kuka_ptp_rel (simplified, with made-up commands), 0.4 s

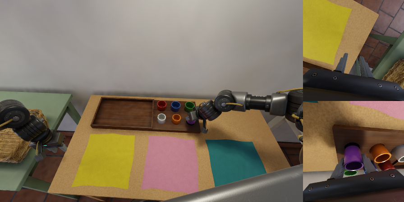R joints 58 54 -92 101 -40 -37 116, 522 -348 850, 43 3 -90, -6 100 0, 49. L joints 72 50 -97 101 -71 -15 134, 460 360 892, 0 0 -100, 9 100 0, 35. Torso joints 855. Base. Head -12 50. Camera 125 -17 1546, 63 -13 -77, -21 -98 0

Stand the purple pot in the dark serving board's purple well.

R: PTP_REL {A1 -0.36, A2 -0.01, A3 -0.06, A4 -0.15, A5 0.54, A6 -0.06, A7 -0.36}
R: GRIP(38.6)
L: PTP_REL {A1 0.04, A2 -0.05, A3 0.00, A4 0.11, A5 -0.09, A6 -0.04, A7 0.16}
